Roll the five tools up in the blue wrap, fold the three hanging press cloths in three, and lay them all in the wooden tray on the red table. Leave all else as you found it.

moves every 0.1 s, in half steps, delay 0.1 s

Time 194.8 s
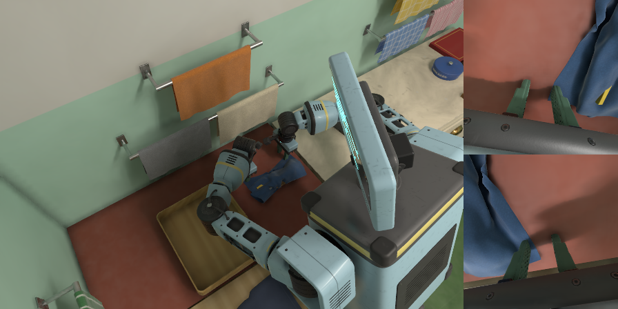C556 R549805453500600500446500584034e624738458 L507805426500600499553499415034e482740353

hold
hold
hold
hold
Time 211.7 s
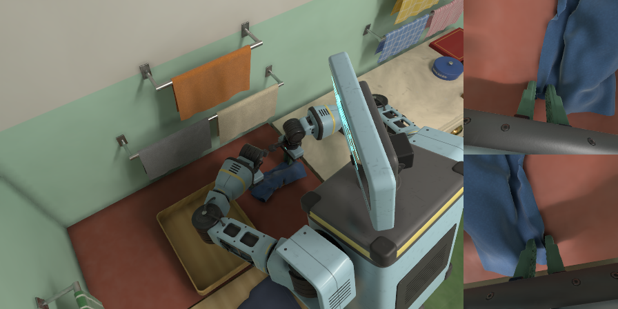C556 R554805445500600500447500585015e628740459 L513805417500600501553501415016e478741347

R504506496 L503506494
R504508496500500500494 L501506494498500498494
R505508494500500500494 L503508492498500498494
R505506494 L503508492
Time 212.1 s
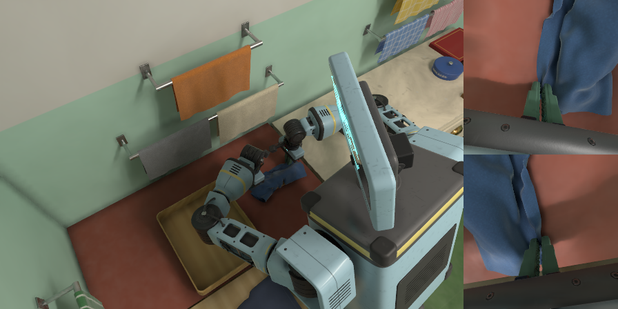C556 R554805444500600500447500585003e628740459 L514805416500600501553501415003e478741347

R505508494 L503506492
L501508494
hold
hold
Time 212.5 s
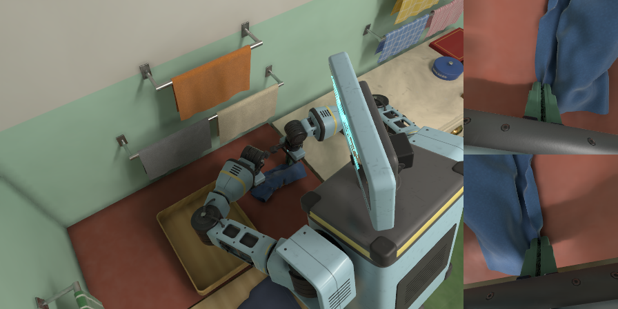C556 R555805443500600500447499585003e629740459 L514805415500600501553501415003e478741346

hold
hold
hold
hold
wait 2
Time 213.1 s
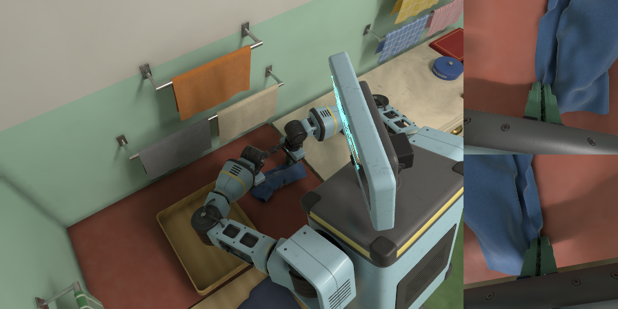C556 R555805443500600500447499585003e629740459 L514805415500600501553501415003e478741346

hold
hold
hold
hold
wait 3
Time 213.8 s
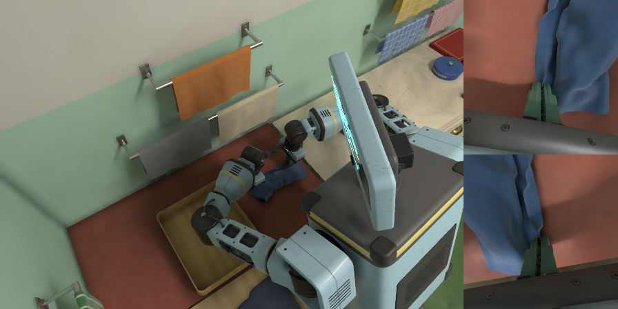C556 R555805443500600500447499585003e629740459 L514805415500600501553501415003e478741346

hold
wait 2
R504496498 L500496496
R504482498 L500484496
R502466496 L500468498
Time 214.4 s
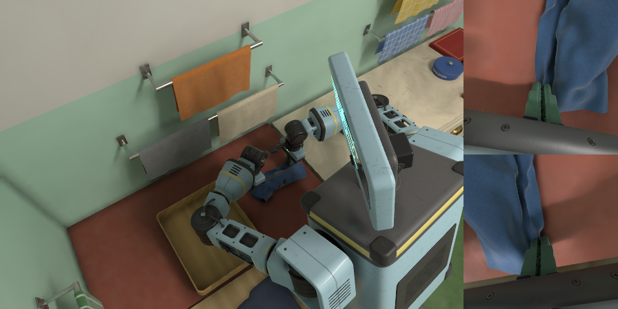C556 R555803443500600500447500585003e629740459 L514804414500600500553500415003e477741346

R503460494 L503458494498500500500
R505460492500498498500 L505460492
R509464487 L507464489
R512464481 L509464485
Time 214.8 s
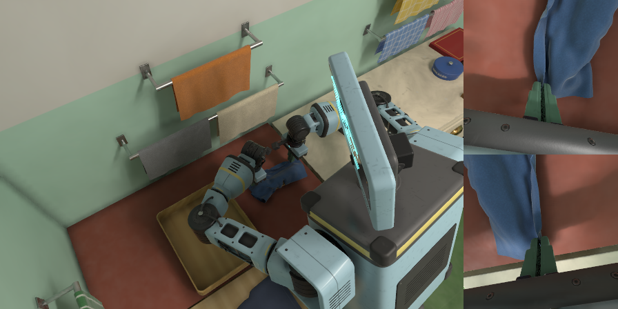C556 R556796441501600500446500584003e630737460 L515796413500600500553500415003e476738346

R516464477 L514464477
R518466472 L518466472
R521470468 L520470470
R521478466 L519478468
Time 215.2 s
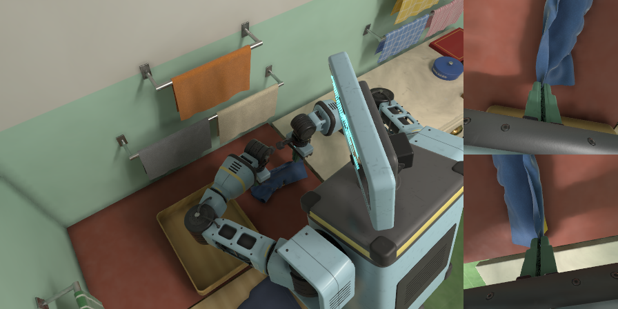C556 R560787434500600500446500584003e632734461 L519787407500600500553500415003e473734344

R521486466 L519486466
R521492466 L521492466
R523498466e506498501 L523498466
R525502464 L523502464
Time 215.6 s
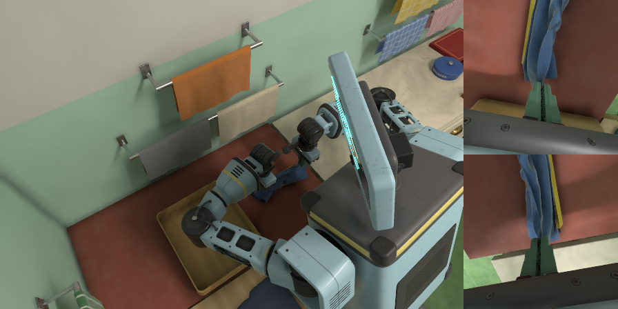C556 R564785428500600500446500584003e632734461 L523785400500600500553500415003e472734342

R525500462 L523502462
R525500462 L525500462
R523502462 L525500462
R523504464 L523504464
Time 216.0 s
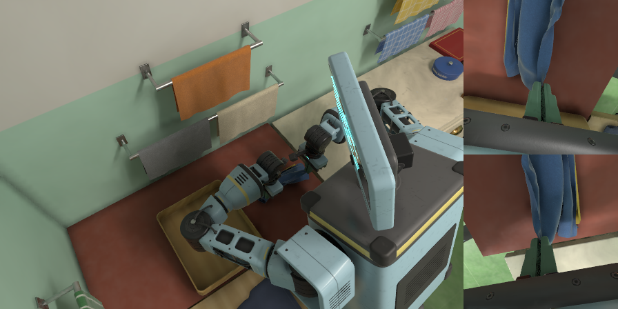C556 R570785419500600500446500584003e633735461 L528785392500600500553500415003e471735339

R523508466 L523510466
R521514466 L521516466500500502500
R519520468 L519520468
R516520475 L516520475498500500500
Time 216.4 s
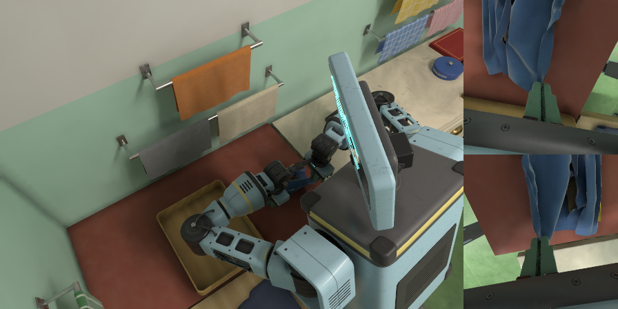C556 R575787411501600500446500584003e633737460 L533787384500600500553500415003e471738337

R511514483 L511514483
R505508492 L505508492
L502502498
hold
